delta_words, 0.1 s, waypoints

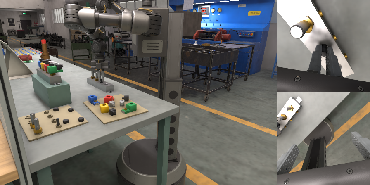R -254 90 1479, 0 100 0, -13 0 99, 110. L -242 345 1230, 0 100 0, 99 0 -10, 10. Base. Camera 1253, 0 33 94, 100 0 0

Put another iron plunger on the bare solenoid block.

R up 1 L cw 1 open 12 B500500500
